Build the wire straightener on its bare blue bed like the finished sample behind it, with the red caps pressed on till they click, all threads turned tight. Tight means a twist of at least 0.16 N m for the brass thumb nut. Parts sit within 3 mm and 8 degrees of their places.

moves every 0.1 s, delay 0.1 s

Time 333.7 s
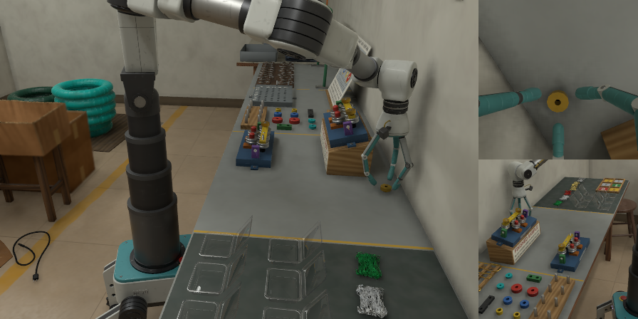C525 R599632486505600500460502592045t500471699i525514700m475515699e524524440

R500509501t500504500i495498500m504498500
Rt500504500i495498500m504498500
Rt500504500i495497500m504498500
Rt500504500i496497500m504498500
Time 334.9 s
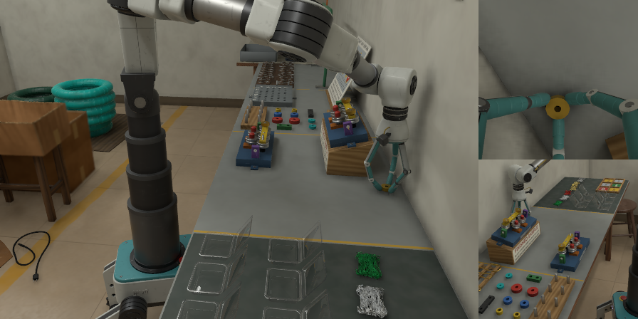C525 R599636486505600500460502592022t500483698i514507699m484510699e524525441

Rt500516495
R498493501i476488490
R498484501
R497468501
R496453501
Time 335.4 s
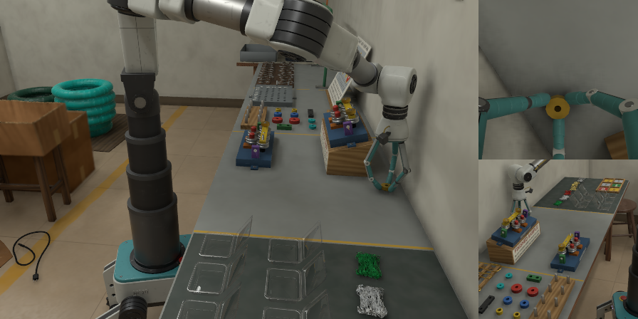C525 R599633486505600500460502592022t500482698i514507699m484510699e524523439

R494442503e497473486
R492438504i476489490m524485490e496470486
R489441506500497500500
R486446507499492501500
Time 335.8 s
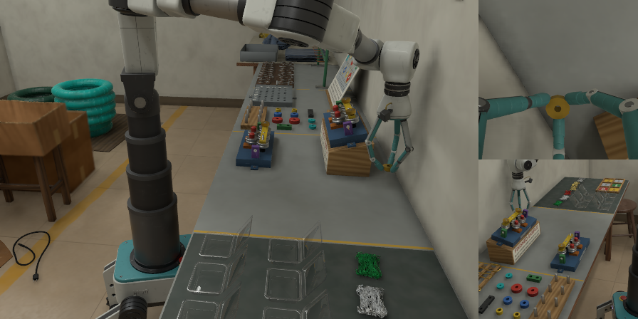C525 R598615486506600500460503592022t500482698i514508699m484510699e522513434

R483454509499486501500
R481460510499483502500
R479468513499480501500
R476474515499479501500
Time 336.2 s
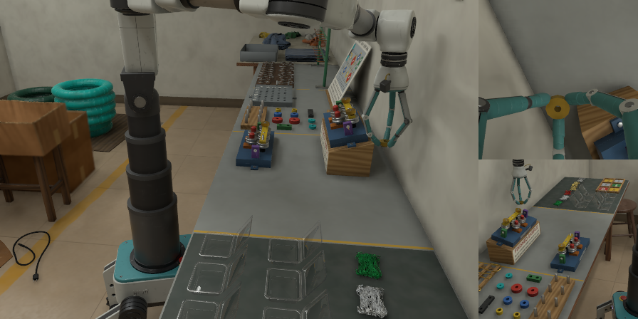C525 R592600489505600500447503584022t500482698i514508699m483510699e520507431

R472483517499478501500i476490490e497491495
R470490520499476502500e498494497
R464498524499471502500e498496497
R457505528499463502500e500501500
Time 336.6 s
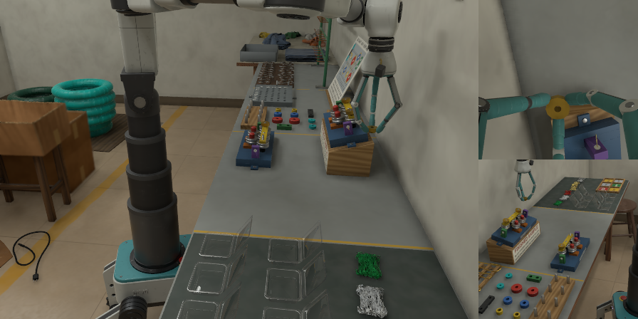C525 R584594495504600500426503567022t500483698i514508699m483510699e519505429

R452508532499456502500t500510497i483494494m517489493e500503500
R449510534500452503500e502504503
R448511534500450503500e503504505
R448512534500449503500
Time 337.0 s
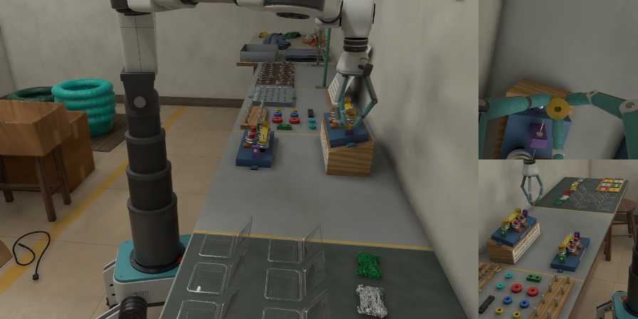C525 R568597506501600500403501523023t500482698i514509699m483510699e520506430

R448511533501449502500
R448511534501449502500
R447511535502449502500
R446512536502449502500i484493494m519490493e510507519
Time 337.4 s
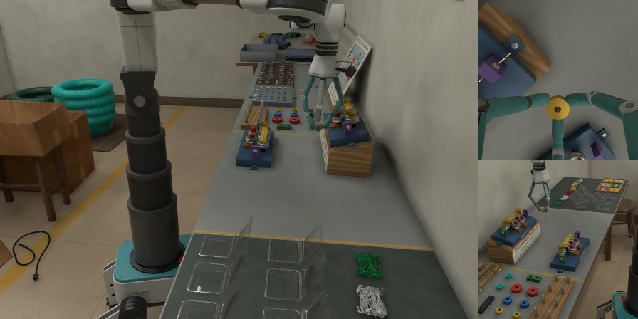C525 R551602517499600501407499464023t500482698i513509699m482510699e522508434

R444513536502450502500e511506522
R443512537502452502500
R443513537502457502500
R445514536502463501500
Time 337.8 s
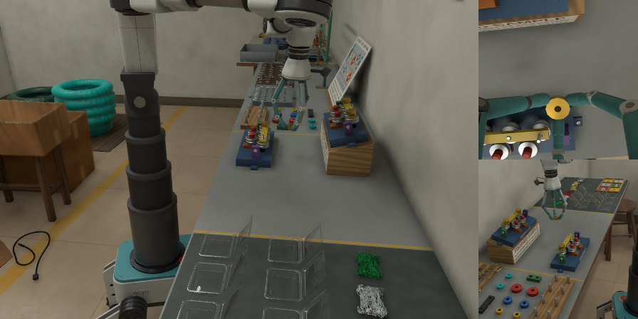C525 R533606530496600501442499419023t500482698i514509699m483510699e527510443

R454515530502472501500
R467515521501482501500
R480512512501491501500
R491507506
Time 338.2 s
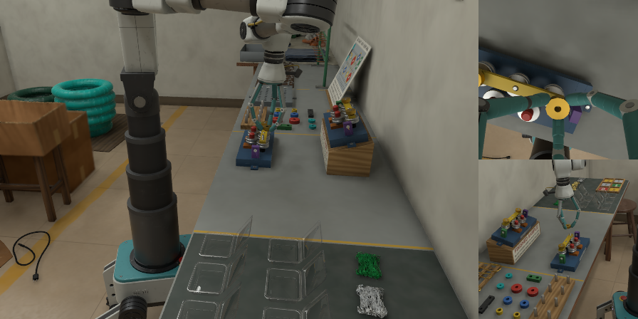C525 R519611540494600501470500405023t500482698i514509699m483510699e530515452

hold
hold
hold
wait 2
R499499500500500499500
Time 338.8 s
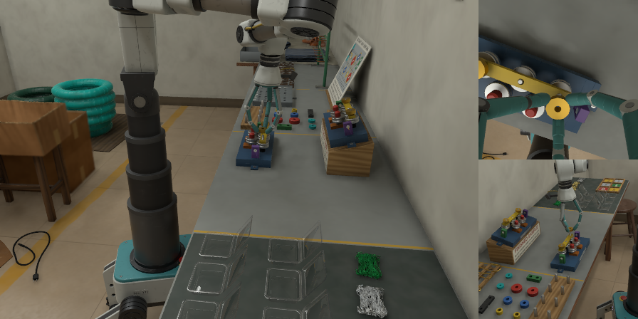C525 R517613541494600502471500404023t500482698i514509699m483510699e530515452

hold
R499500500
Rt499509498m520490493
hold
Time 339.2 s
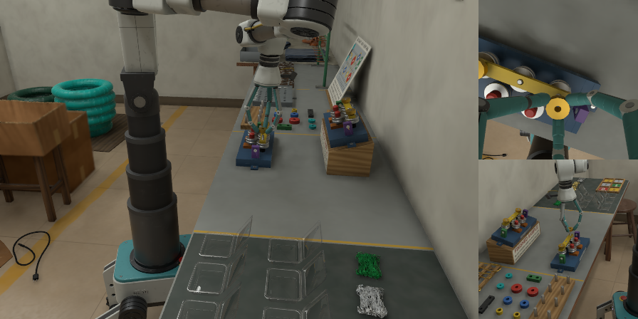C525 R517613540495600502471500404023t500482698i514509699m483510699e530515452

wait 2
R499499501
R499501501
R499502501
R499504501
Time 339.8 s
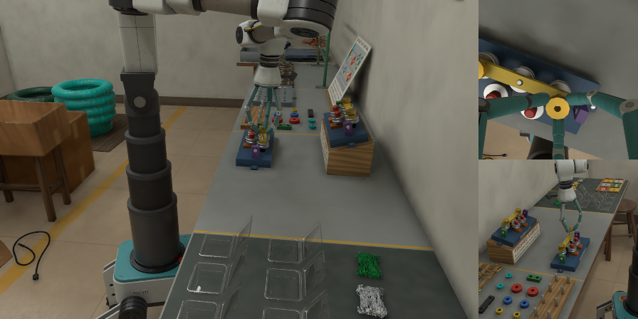C525 R517613541495600502471500404023t500482699i514508699m483510699e530516452

R499505501
R499507501
R499508501
R499509501
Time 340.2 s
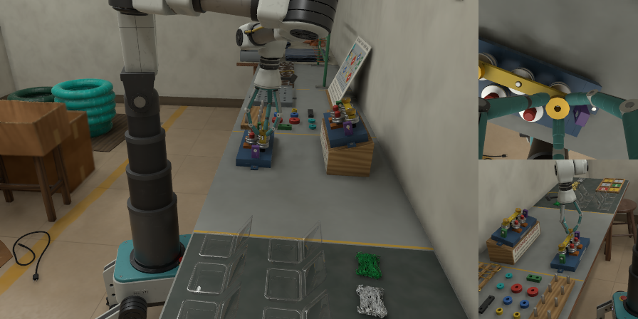C525 R518616541495600502471500404023t500482699i514508699m483510699e530517452

R499507501
hold
Rt499511497i483493494m521488492
Rt499513496i480491493m523487490
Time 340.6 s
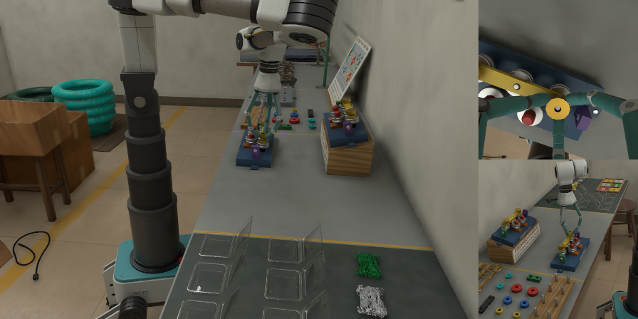C525 R518617541495600502471501404023t500483698i514508699m483510699e530518452

Rt499515495i478490491m525486489
Rt499515495i476489491m526485489
R499501500499512500500t499518494i472487489m530483487
R499501499498534501500t499519494i472487488m531483486
R499501499497555501500t499519494i471487488m531482486e497510496
R499501499496568501500t499519494i471488488
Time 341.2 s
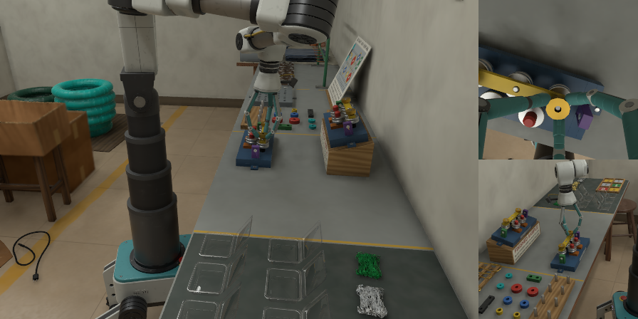C525 R518617541495600502452499412022t500483698i514507699m484511698e529520452

R499501499496572500500
R498501499496573500500t499518494i471489488m529481486
R498501499497572500500
R498501499497572501500
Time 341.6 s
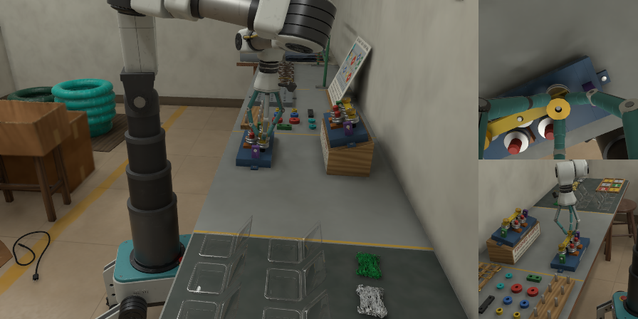C525 R517617540496600502403496474022t500484698i514508699m484511698e528525450

R498501500497572501500
R498501500497573501500
R497501500497573500500e494518497
R497501500497573500500
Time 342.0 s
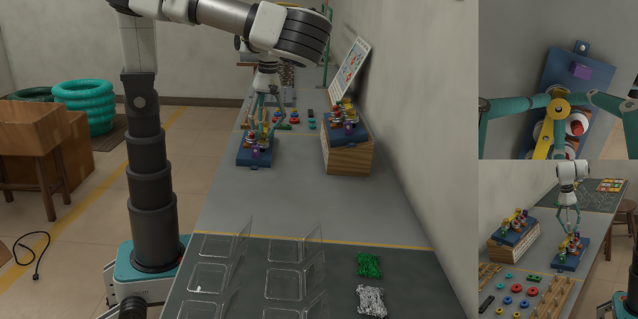C525 R517617540496600502416496554022t500484698i514508699m484511698e526532449

R498501501497573500500
R498501501497573500500
R498501501498573500500t499517494i470489488
R498501501498572500500e491520498
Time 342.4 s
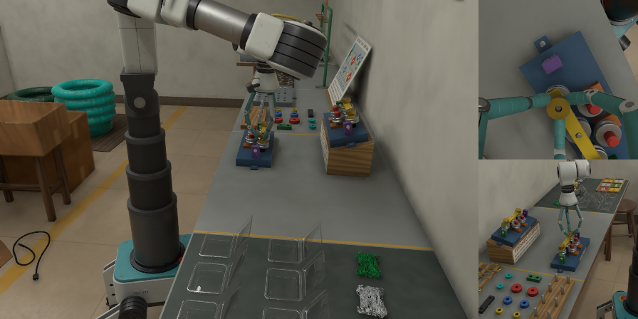C525 R517618540498600501484499599022t500483698i514508699m484511698e524539449

R499501501499572500500
R499501501499572500500
R499501502499573500500
R500501501498573500500i469490488m528480487e490521500
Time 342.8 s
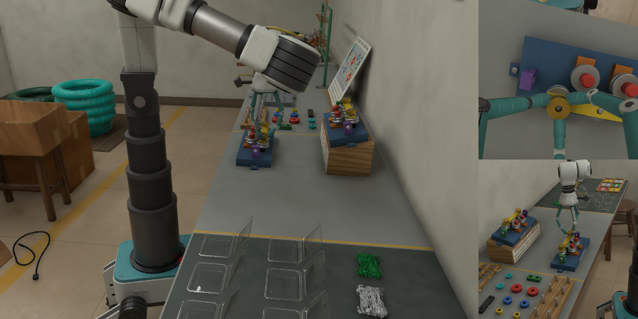C525 R517618541499600501561500579022t500483698i515508699m485511698e521546449

R500502501499573500500
R500501501499573500500
R500501501499573500500e488523500
R500501501499573500500
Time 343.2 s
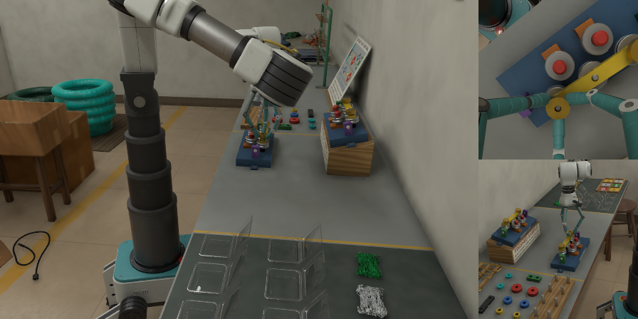C525 R517618541499600501600501507022t500483698i514508699m484510698e517553450

R500501500499572499500
R500501500499572499500
R500501499500560499500e486520501
R500502500500538499500
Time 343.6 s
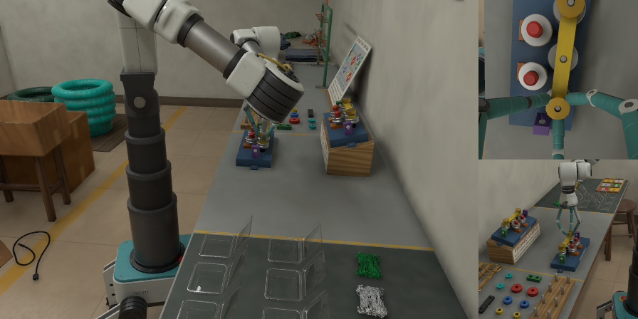C525 R517618541500600500573500432022t500483698i514508699m484510698e513561451

R499501500
R499501500500506500500t499518494i470491488
hold
hold
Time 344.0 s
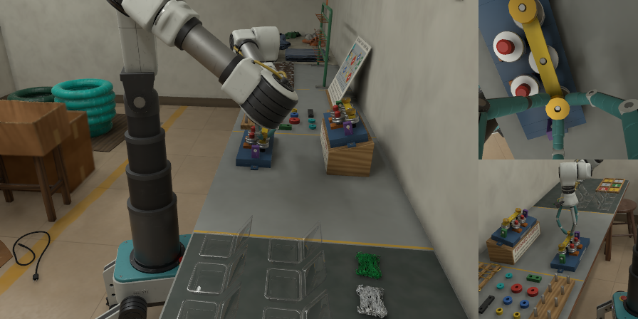C525 R517618541500600500555500417022t500483698i513508699m483510698e512562451

R498501499499498500500t499514496i478493492m522486491
R498501499499493500500t500505499i492498498m508495498
R498501499499474500500t500499500i500501500m499500500
R498502499500453500500i501501500m499501500
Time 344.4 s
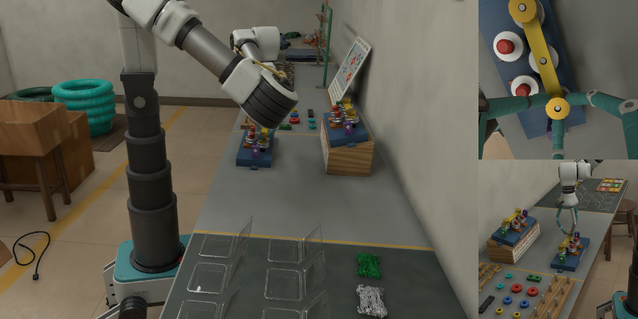C525 R517618541500600500558500419024t500482698i514509699m483510698e512562451

R498502498500436500500t500499500i501501500m499501500e513476492
R499500499500429500500t500499500i501500500m499502500
R499499500500428500500t500498500i501499500
R499499501500428500500t500499499i501498499m500501500
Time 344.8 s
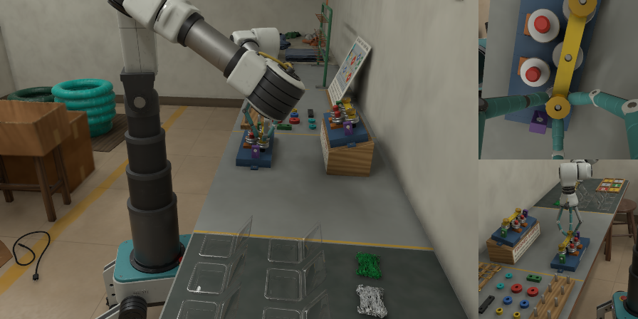C525 R517618540500600500597500476030t500478699i517512700m481511699e517554450

R498499501500428500500m500499500
R499499501500428500500t500501500m500499500e512474498
R499499501499428500500
R499499500499428500500
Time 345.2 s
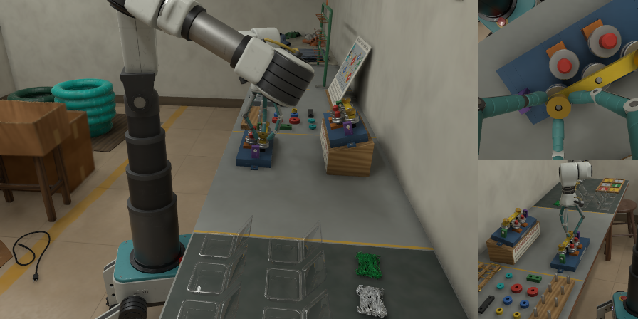C525 R517618541500600500583500556030t500479698i518511699m481511699e521546449

R499499500500427500500
R499499501500427500500i499499500
R499499500500428500500
R499499501499428500500e509476501
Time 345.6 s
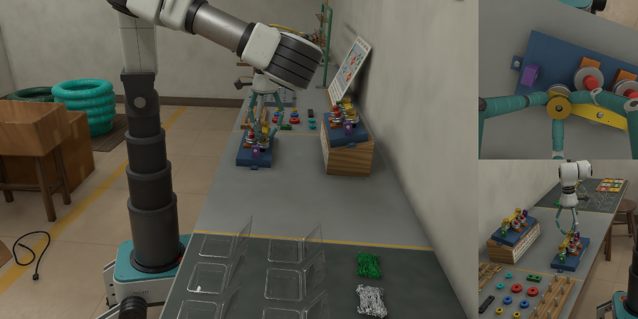C525 R517618540500600500513500599029t500479698i518510699m481511699e524539449

R499499501499428500500i499499500
R499498501500428500500
R499499500500428500500i498499500
R499499501500428500500i499500500
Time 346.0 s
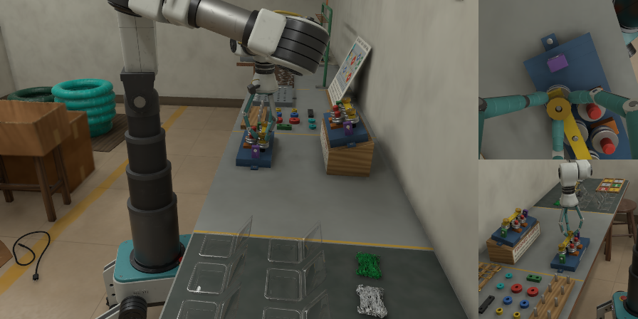C525 R517618541500600500435500576029t500479698i517510699m481511699e527532451

R499499501500427500500e507477504
R499499501500427500500
R499499501500428500500
R499499501500428500500
